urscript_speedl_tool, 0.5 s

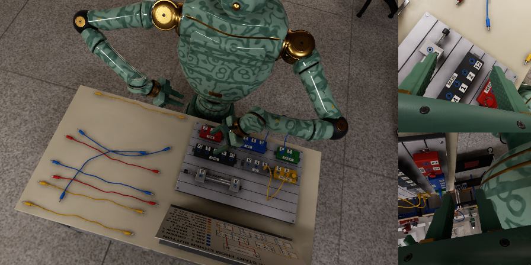R 17 1106 662, 82 57 -1, 1 0 100, 29. L 154 1053 451, -57 82 -7, -14 -1 99, 71. Base. Camera 2083, 8 90 42, 100 -9 0

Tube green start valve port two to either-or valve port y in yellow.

speedl(in_tool([0.129, 0.001, 0.089, 0.03, -0.02, 0.01]), a=5) # right
rq_move(187) # right
speedl(in_tool([0.008, 0.006, -0.009, -0.01, 0.01, 0.04]), a=5) # left
rq_move(90) # left
set_base([0.000, 0.000, 0.000])
